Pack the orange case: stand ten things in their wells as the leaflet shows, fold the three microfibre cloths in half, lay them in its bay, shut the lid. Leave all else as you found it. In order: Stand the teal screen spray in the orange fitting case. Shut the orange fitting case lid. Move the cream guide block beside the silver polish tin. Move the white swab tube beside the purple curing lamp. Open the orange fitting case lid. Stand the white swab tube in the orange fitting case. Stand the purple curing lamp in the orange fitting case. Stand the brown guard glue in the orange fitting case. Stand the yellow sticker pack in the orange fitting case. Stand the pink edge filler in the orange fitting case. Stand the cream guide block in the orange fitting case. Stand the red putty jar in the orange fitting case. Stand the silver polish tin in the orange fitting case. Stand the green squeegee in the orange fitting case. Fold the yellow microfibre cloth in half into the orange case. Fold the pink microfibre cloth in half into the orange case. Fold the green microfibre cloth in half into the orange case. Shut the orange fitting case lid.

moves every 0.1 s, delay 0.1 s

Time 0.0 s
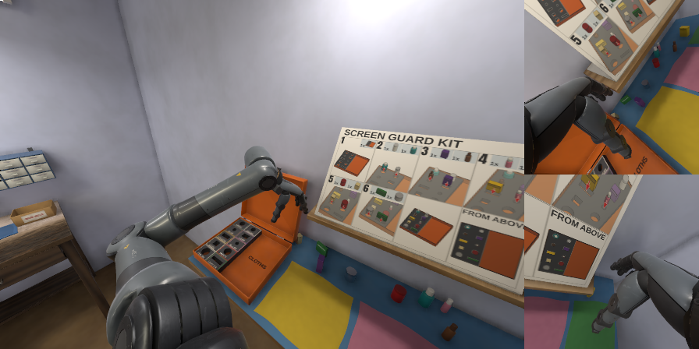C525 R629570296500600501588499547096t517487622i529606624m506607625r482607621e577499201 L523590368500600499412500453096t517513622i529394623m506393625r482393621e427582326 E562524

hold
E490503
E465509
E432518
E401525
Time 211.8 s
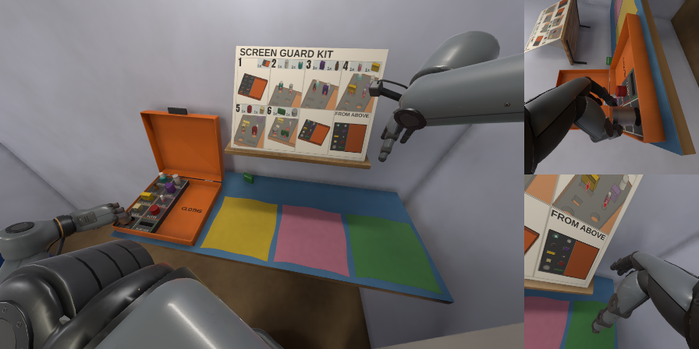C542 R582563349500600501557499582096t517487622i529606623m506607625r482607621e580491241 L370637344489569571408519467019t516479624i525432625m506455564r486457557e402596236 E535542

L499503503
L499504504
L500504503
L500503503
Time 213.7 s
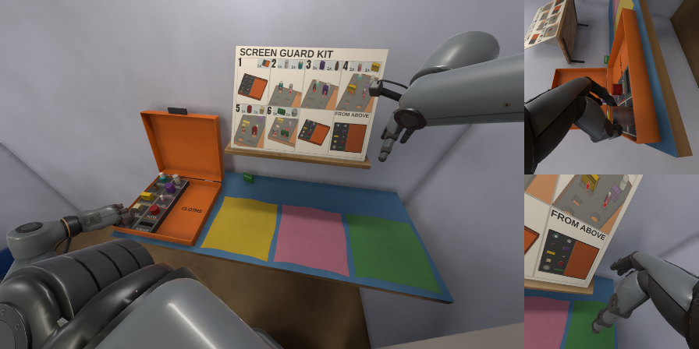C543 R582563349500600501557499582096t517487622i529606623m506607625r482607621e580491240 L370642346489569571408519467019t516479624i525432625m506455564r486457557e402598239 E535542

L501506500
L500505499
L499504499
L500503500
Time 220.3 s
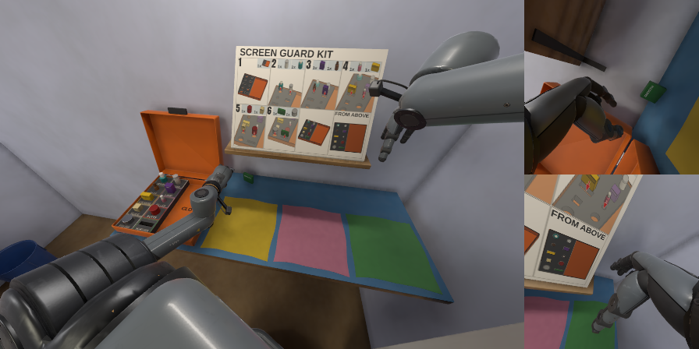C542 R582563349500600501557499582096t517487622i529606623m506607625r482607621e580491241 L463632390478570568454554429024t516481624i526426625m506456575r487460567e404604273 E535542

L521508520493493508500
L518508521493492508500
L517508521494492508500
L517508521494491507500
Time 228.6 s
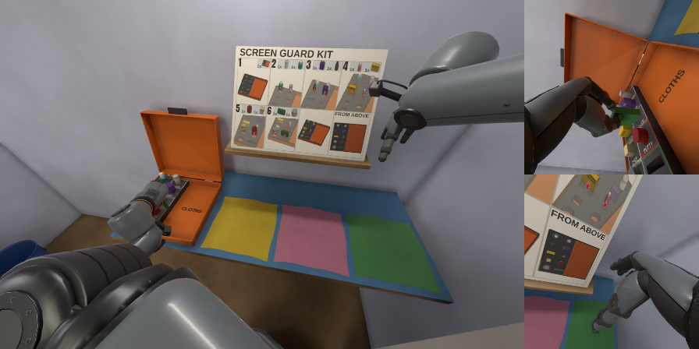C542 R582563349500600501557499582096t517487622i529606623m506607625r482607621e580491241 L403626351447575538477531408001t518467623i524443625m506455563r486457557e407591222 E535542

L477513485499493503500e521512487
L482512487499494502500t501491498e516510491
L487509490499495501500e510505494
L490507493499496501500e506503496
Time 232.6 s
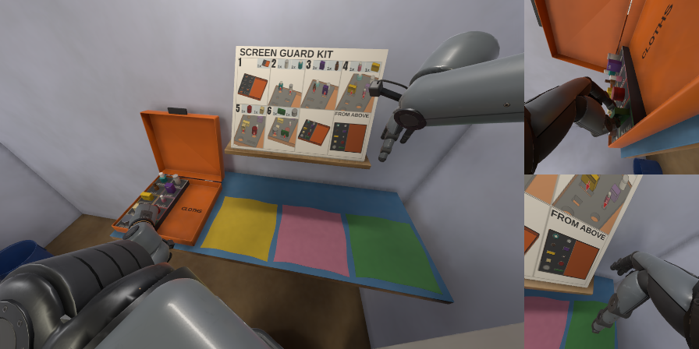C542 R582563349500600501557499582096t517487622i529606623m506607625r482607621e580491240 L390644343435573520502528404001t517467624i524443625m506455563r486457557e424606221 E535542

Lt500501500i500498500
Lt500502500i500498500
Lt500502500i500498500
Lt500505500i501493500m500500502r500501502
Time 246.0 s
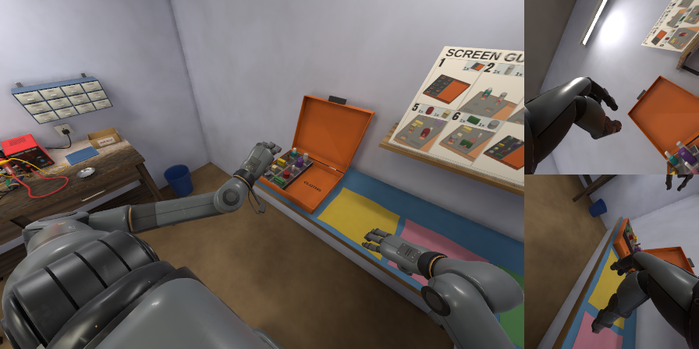C543 R594635307535588531433500574096t517487622i529606623m506607625r482607621e596610190 L512587368543536582462590480009t517472624i525435625m506456575r487460566e398585294 E535542

L527504478501521504500e503460526
L518507482500517504500e503464520
L511507487499513504500e503468515
L507507491499511505500e504471512
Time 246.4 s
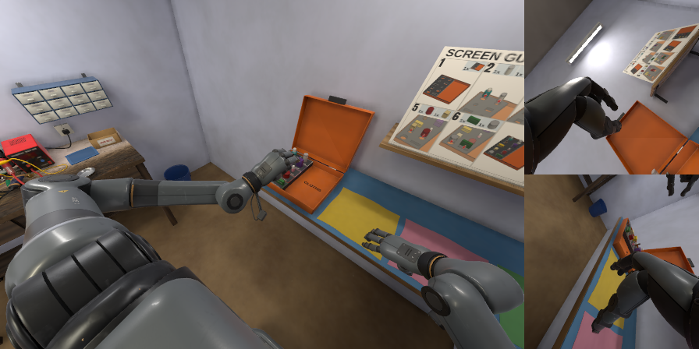C542 R594635307535588531433500574096t517487622i529606623m506607625r482607621e597610190 L524590358564539567453588494009t517472624i525435625m506456575r487460566e400566307 E535542

L503506494500508504500e503477508
L501504497500505503500
hold
hold
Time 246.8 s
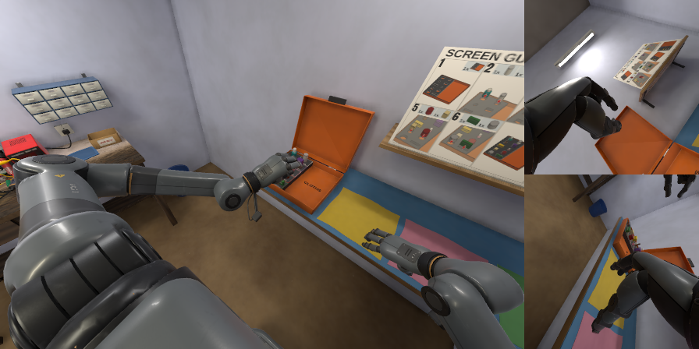C543 R594635307535588531433500574096t517487622i529606623m506607625r482607621e597610190 L525592356567542561448586498009t517472624i525435625m506456575r487460566e401560309 E535542

hold
L501501499
L502503499499501502500
L505507498498502504500
L508512497497503506500e501509501
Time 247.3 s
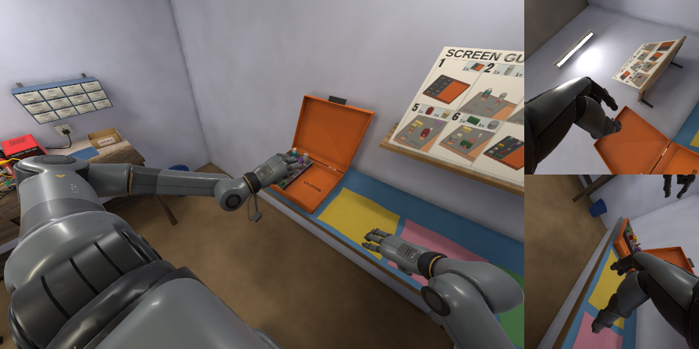C542 R594635307535588531433500574096t517487622i529606623m506607625r482607621e597610190 L526593356567543561447585498009t517472624i525435625m506456575r487460566e401560309 E535542

L511516495497504509500e503515501
L513519493496505511500e505517502
L515523490495506513500e506519503
L516526487495508515500e509521504
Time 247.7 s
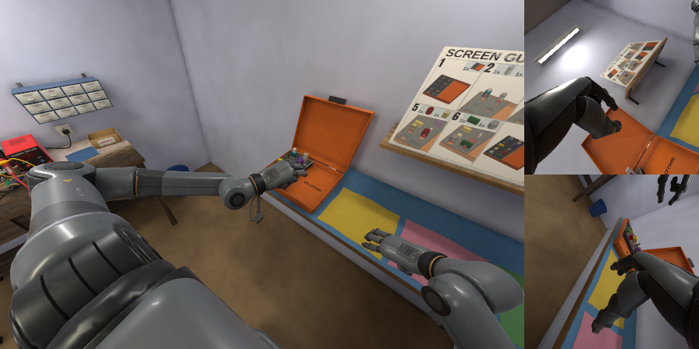C542 R594635307535588531433500574096t517487622i529606623m506607625r482607621e597610190 L531601353563556553435576497009t517472624i525435625m506456575r487460566e403568310 E535542

L516527483495510516500e510522504
L516528480494512517500e512524504
L515528476494513519500e515525505
L513526473495515519500e517525505
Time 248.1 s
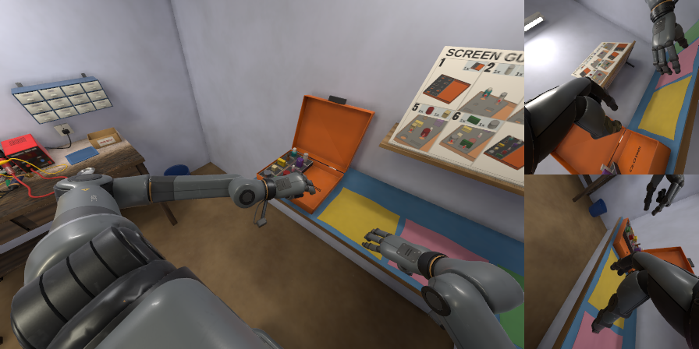C542 R594635307535588531433500574096t517487622i529606623m506607625r482607621e597610190 L537612346556572540420560502009t517472624i525435625m506456575r487460566e406576312 E535542

L510525473496515519500e519525505
L508523469496517519500e521525505
L505519468496517519500e523523505
L501516469496517518500e523520505
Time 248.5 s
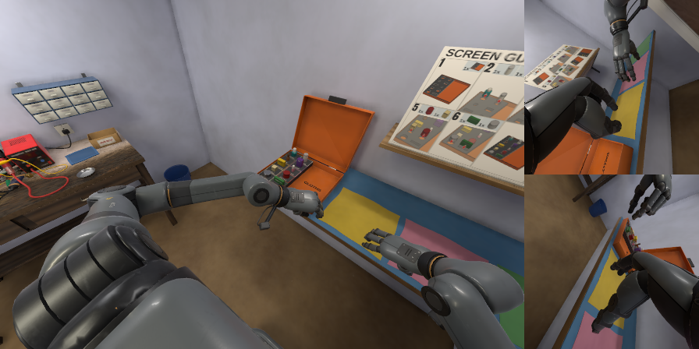C543 R594635307535588531433500574096t517487622i529606623m506607625r482607621e597610190 L541625331538590522408533523009t517472624i525435625m506456575r487460566e417590314 E535542

L499512471497518517500e523518505
L497509474498517515500e523517504
L495506477498516514500e522514503
L494504481498514512500e520511503
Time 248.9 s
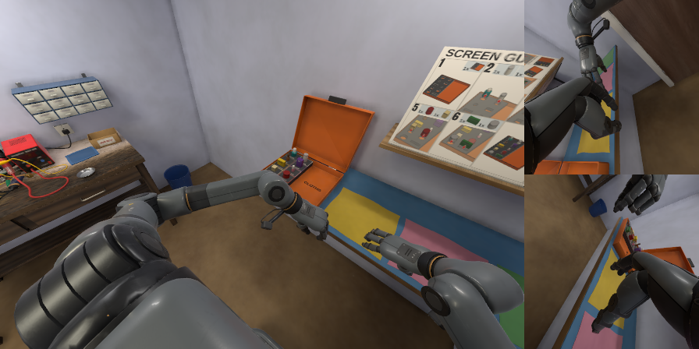C543 R594635307535588531433500574096t517487622i529606623m506607625r482607621e596610190 L540630319520597511412513545009t517472624i525435625m506456575r487460566e426597316 E535542

L495502484499512510500e517509503
L495501488499509508500e514507502
L496500491499507506500e510505501
L498500495500504504500e507503501
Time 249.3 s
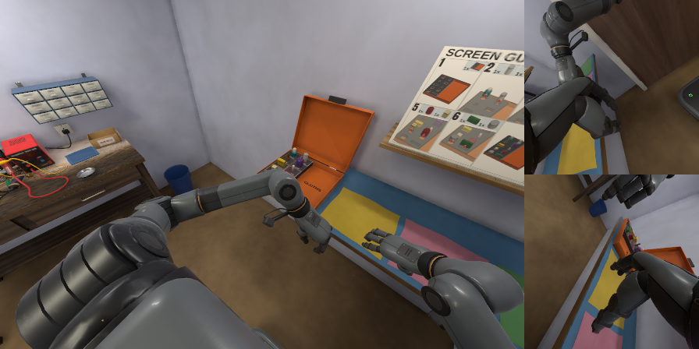C543 R594635307535588531433500574096t517487622i529606623m506607625r482607621e597610190 L537631313508599507419503558009t517472624i525435625m506456575r487460566e431600317 E535542

L499500498
hold
hold
hold
Lt500503501i500496501m500500503r500500501
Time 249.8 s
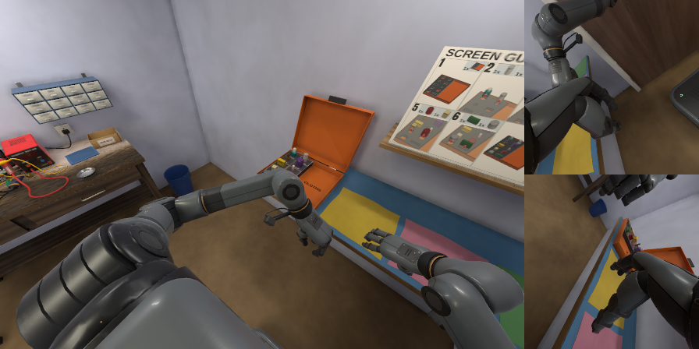C542 R594635307535588531433500574096t517487622i529606623m506607625r482607621e597610190 L537631311505600507421500561009t517472624i525435625m506456575r487460566e433600317 E535542

Lt500514502i502483502m500497518r500501510
Lt500528501i503469501m500477540r500495532
Lt501531499i503466498m500455544r498465552
Lt500528496i502477496m500446531r495438544
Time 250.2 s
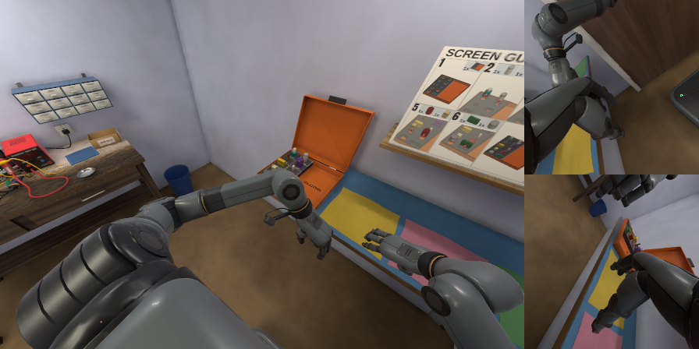C542 R594635307535588531433500574096t517487622i529606623m506607625r482607621e597610190 L537631311505600507421500561057t517496625i528406627m506438613r487455599e433600317 E535542

Li501487497m500458512r495440522
Lt500509498m500477501
Lt500504499m500489499r499485498
hold
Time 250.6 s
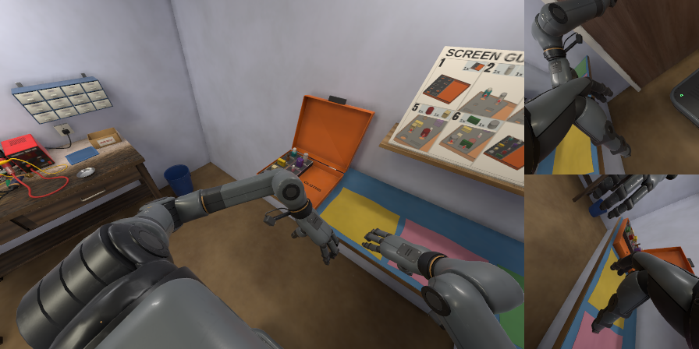C542 R594635307535588531433500574096t517487622i529606623m506607625r482607621e597610190 L537631312505600507421500561096t517513622i529395623m506395625r482396621e433600317 E535542

Lm500498500
E486503
E459508
E426515
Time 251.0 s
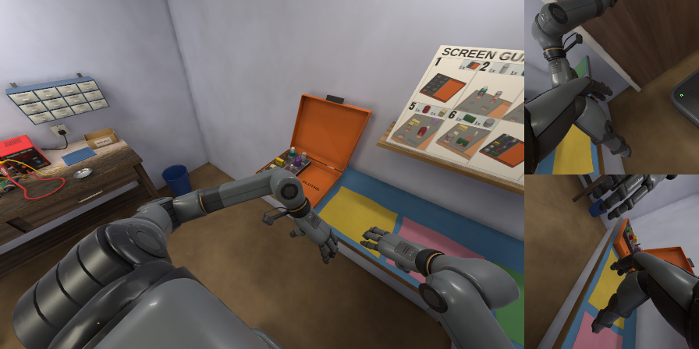C543 R592635310534588532431500572096t517487622i529606623m506607625r482607621e598610192 L534631313505600507419500559096t517513622i529394623m506393625r482393621e431600315 E533542

E398520
E385523
E390522
E413518
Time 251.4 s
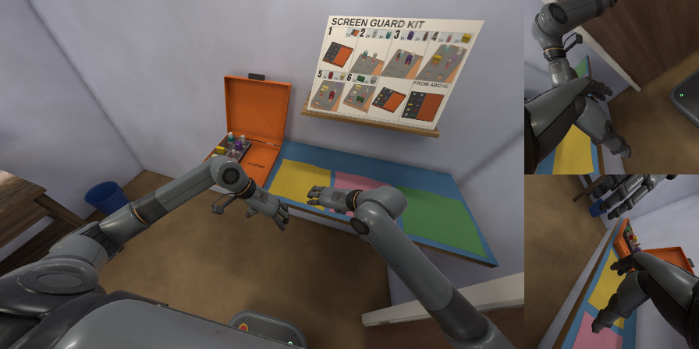C548 R544633344515588544405500532096t517487622i529606623m506607625r482607621e603608243 L492629320501600509401500514096t517513622i529394623m506393625r482393621e399598274 E506548

E447511
hold
hold
hold
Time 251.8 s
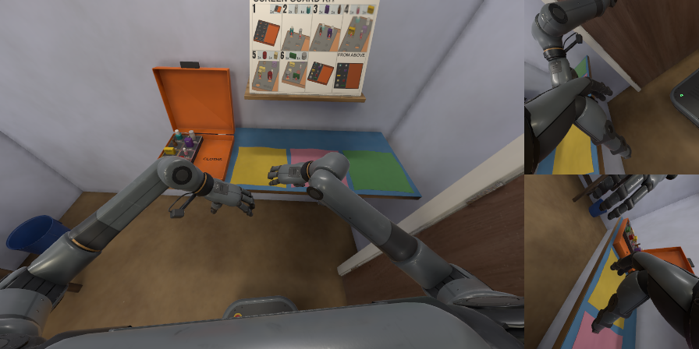C551 R522632350506588546401500514096t517487622i529606623m506607625r482607621e599607262 L475628317499600509400500496096t517513622i529394623m506393625r482393621e392597255 E495550

hold
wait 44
B501500500
B507500500
B519500500
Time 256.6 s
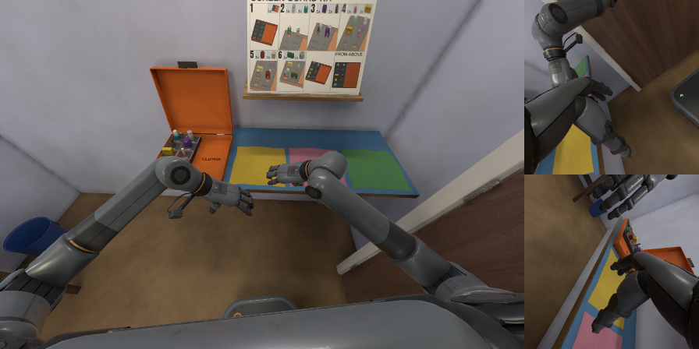C550 R522632351506588547401500514096t517487622i529606623m506607625r482607621e599607263 L475628317499600509400500496096t517513622i529394623m506393625r482393621e392598255 E495550

B534500500
B546500500
B554500500
B559500500
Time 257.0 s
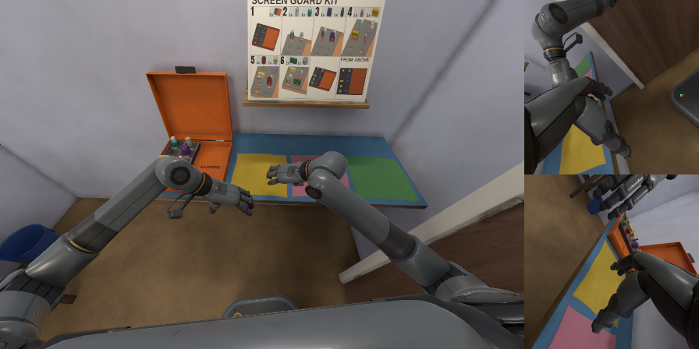C551 R522632350506588546401500514096t517487622i529606623m506607625r482607621e599607262 L475628317499600509400500496096t517513622i529394623m506393625r482393621e392597254 E495550

B560500500
B559500500
B554500500
B545500501
